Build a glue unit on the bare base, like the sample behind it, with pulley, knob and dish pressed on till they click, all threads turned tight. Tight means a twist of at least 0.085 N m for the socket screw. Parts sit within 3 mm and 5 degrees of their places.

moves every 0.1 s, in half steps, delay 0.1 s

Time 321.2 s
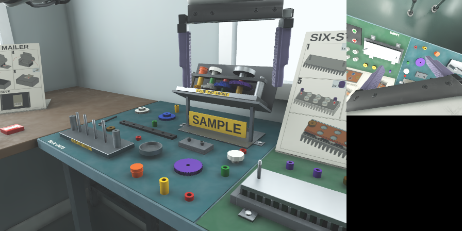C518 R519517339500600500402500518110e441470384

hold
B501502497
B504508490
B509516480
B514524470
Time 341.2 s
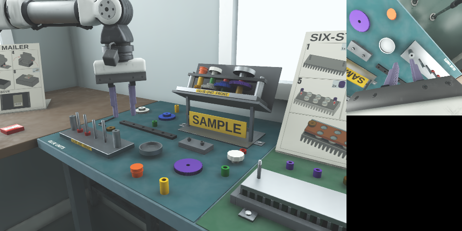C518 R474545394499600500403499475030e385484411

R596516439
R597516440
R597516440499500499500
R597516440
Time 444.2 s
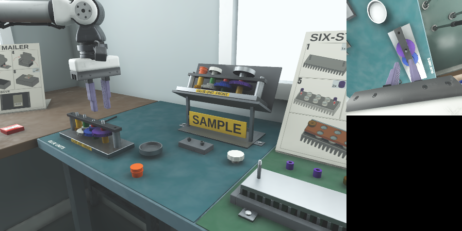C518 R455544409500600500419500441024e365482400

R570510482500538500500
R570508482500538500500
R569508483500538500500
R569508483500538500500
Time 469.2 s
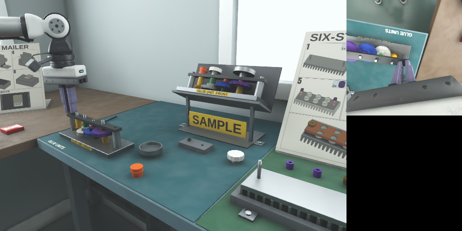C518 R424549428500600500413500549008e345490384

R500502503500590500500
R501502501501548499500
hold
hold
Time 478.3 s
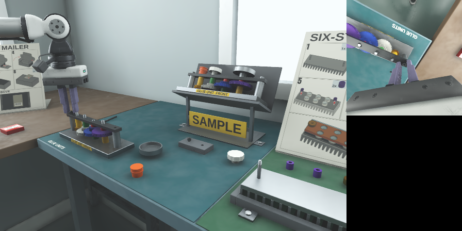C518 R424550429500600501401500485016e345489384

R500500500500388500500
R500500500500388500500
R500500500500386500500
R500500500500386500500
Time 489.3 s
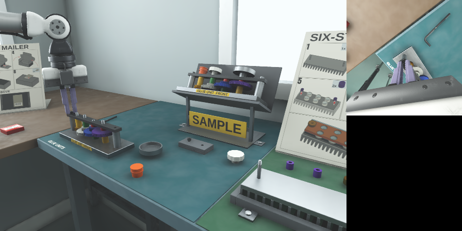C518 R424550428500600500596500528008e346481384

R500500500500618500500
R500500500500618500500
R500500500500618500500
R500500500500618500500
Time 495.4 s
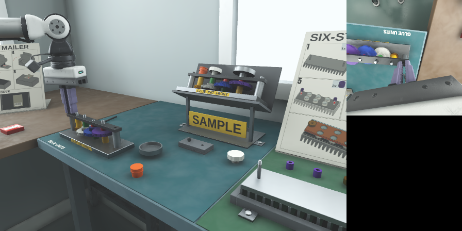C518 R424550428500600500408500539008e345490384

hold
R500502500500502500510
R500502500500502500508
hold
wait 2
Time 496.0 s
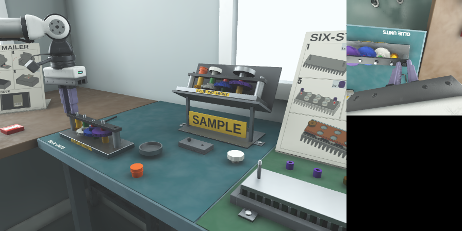C518 R424550428500600500408500540016e345490384

hold
R500492500
R500476500
R514466495
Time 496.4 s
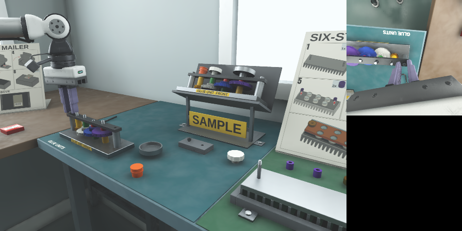C518 R424548428500600500408500540016e345489384

R544466486500504500500
R575478475500506500508
R593496468500508500500
R602508466500508500500
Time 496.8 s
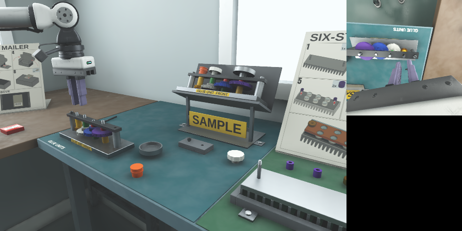C518 R437544424500600500410500543016e352486391

R605512466500510500500
R605512466500510500500
R603512464499510499500
R605512463499508499500e591512552
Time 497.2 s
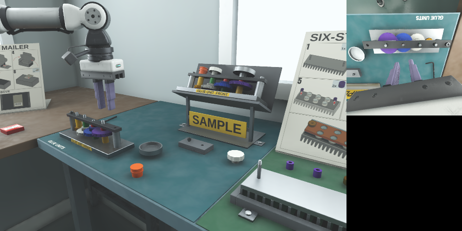C518 R458546417500600500413500549024e369486403

R605512463499508499500
R603512464500508500500
R603512464500510500500
R603510464501510499500
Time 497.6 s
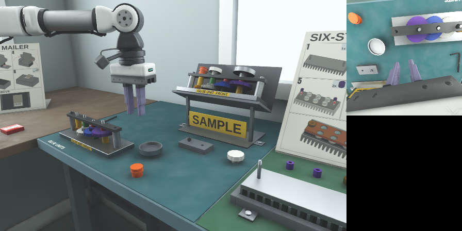C518 R479549410499600500416500554024e389488412

R603512464500510497500
R602512466499510499500
R598512467500510500500
R582514471500508500500
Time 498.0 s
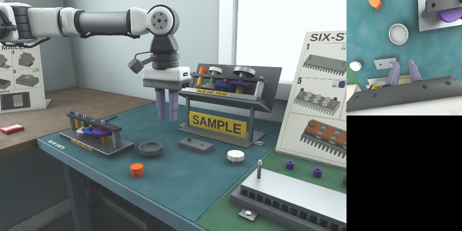C518 R500551403500600499420500560024e410489416

R557516480
R529514490
R510510496
hold
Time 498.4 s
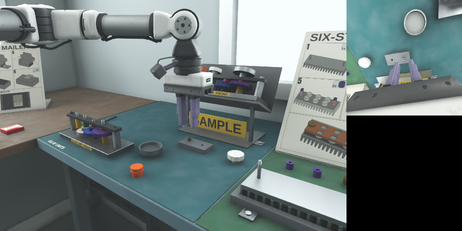C518 R508554400500600499421501561024e419491416

R501502501
hold
hold
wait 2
R500508500
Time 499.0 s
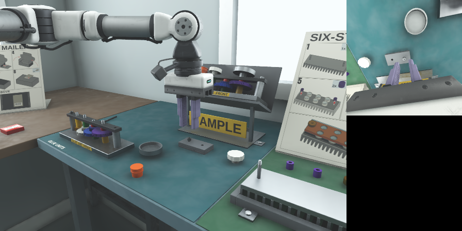C518 R508554400500600499421501561024e419491416

R500518500
R500532500501500499500
R500538500
R499532499
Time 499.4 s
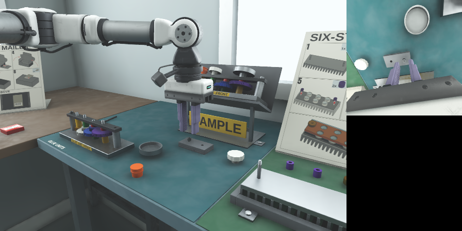C518 R508559400501600500421501561024e419493416

R500520500
R500510500
hold
hold
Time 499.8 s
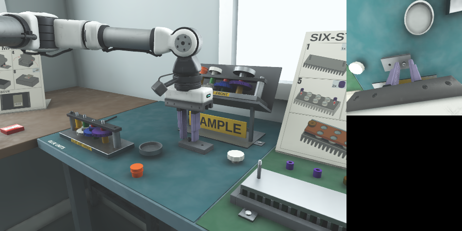C518 R508562400501600500421501561024e419495416

hold
R500500500500502500476
hold
hold
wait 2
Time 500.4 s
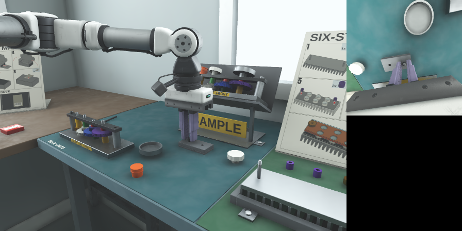C518 R508562400501600500422501562009e419495416

hold
R500492500
R500480500
R489464500500496500500
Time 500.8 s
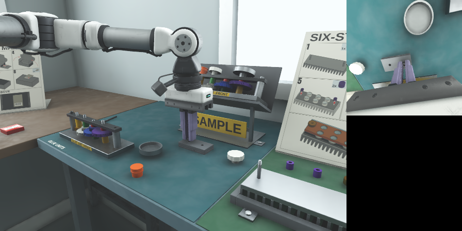C518 R508561400501600500422501562008e419494416

R472454496500490500500e473482500
R448454494500482500500
R421464491500474500500
R404470491499468501500
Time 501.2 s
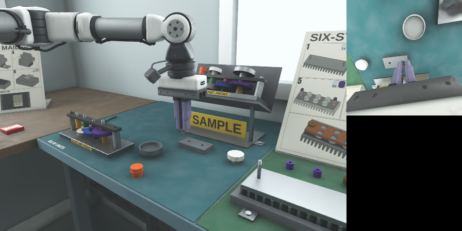C518 R501553399501600500416501555008e408490416

R400472489499466501500
R400474489499466501500
R399474487501466501500
R408476489500466500500
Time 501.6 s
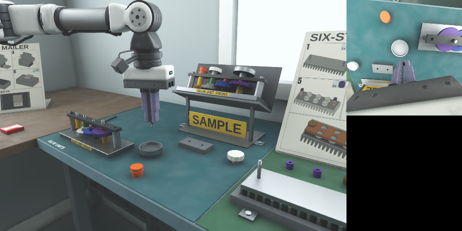C518 R480547397501600500406501534008e388486412

R425482490499468501500
R444490495499476501500
R458500495
R473504498
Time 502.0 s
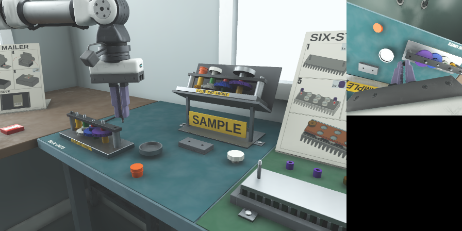C518 R466544395500600500401500515008e375484406

R487506498
hold
hold
R501500501500498500500
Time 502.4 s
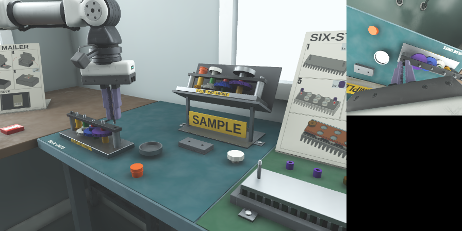C518 R463545395500600500401500515008e373484406

hold
hold
hold
R499508499
R499514499
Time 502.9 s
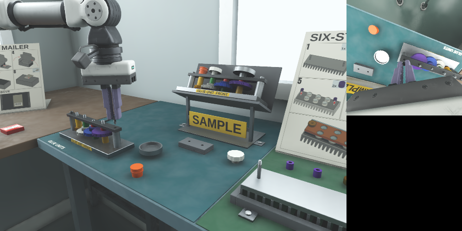C518 R463545395500600500401500514008e373484406

R499516499
R501512499
R501508499
hold
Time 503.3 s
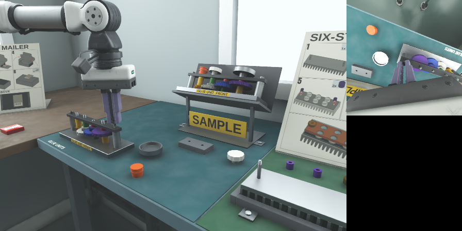C518 R463548395500600500401500514008e373486406

hold
hold
R500504500
R500508500
R500508500
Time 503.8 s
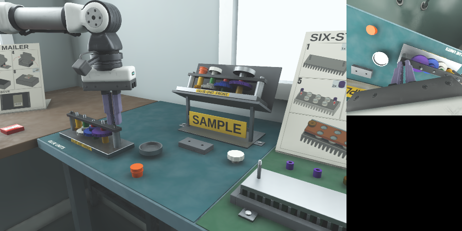C518 R463549395500600500401500514008e373486406

R500508500
hold
hold
R500506500500540500500
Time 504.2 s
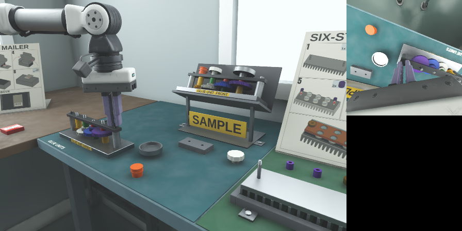C518 R463549395500600500401500514008e373486406

R500506500500580500500e503514500
R500506500500602500500
R500506500500604500500
R500506500500604500500
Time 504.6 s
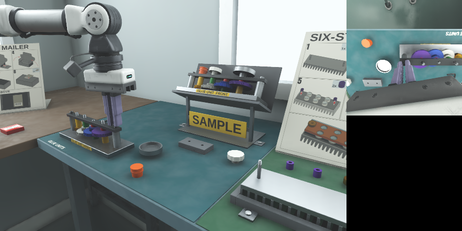C518 R463549395500600500421500562008e373488406

R500506500500602500500
R500506500500602500500
R500506500500596500500
R500506500500564500500
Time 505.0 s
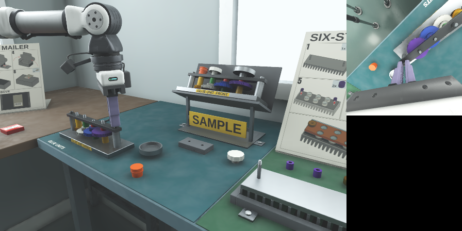C518 R463549394500600500480500598008e373489406

R500506500500528500500
hold
hold
R500504500
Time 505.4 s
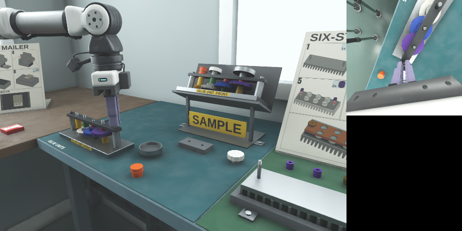C518 R463549394500600500500500600008e373490406

R500502500500500500510
R500502500500500500508
hold
hold
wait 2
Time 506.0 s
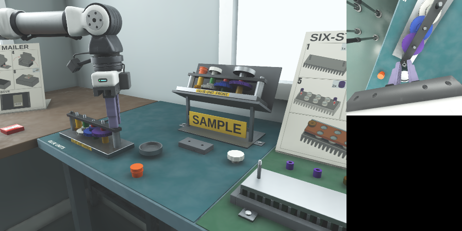C518 R463550394500600500500500600016e373490406

R500498500500494500500
R499498501500456500500
R500500503500416500500e500500500
R500500500500392500500
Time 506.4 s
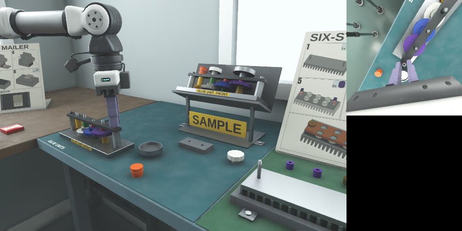C518 R463549395500600500472500596016e373489406

R500500500500388500500
R500502500500386500500
R500500500500386500500
R500500500500386500500
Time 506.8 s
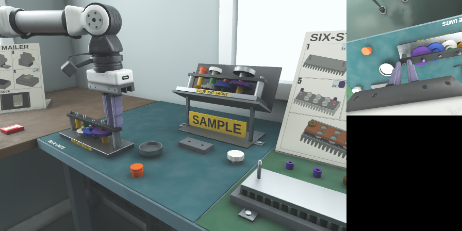C518 R463549395500600500412500547016e373487406

R500500500500386500500
R500500500500386500500
R500500500500388500500
R500500500500388500500
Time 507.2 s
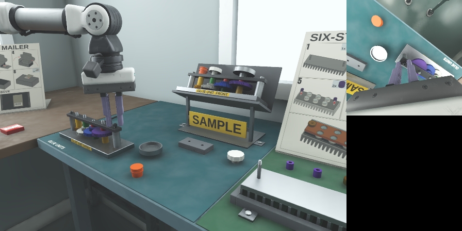C518 R463549395500600501405500470016e374484406

R500500500500386500500
R500500500499386499500
R500500500499386499500e500492497
R500500500500388500500
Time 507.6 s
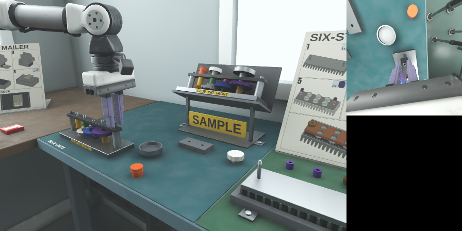C518 R463549395500600500454500411016e374482406

R500500500500388500500
R500500500500386500500
R500500500500386500500
R500500500500386500500e501488499
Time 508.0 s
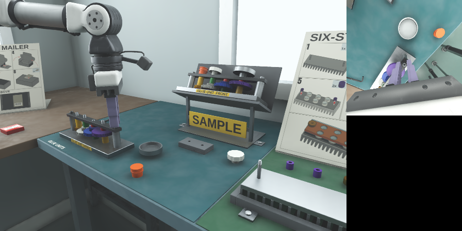C518 R463549395499600500532500405016e374479405

R500500500500388500500
R500500500500388500500
R500500500500386500500
R500500500500386500500
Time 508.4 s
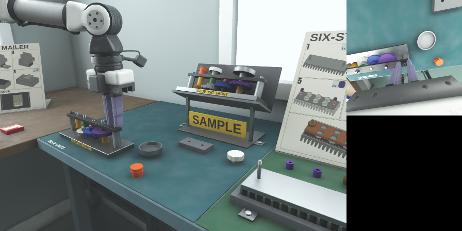C518 R463549395500600500590500456016e375475405

R500500500500386500500
R500500500500388500500
R500500500500394500500e503486497
R500500500500430500500
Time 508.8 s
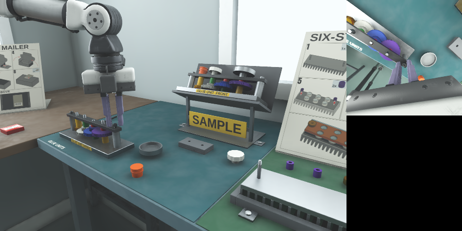C518 R463550395500600500595500531016e375472404

hold
hold
R500500500500500500484
hold
hold
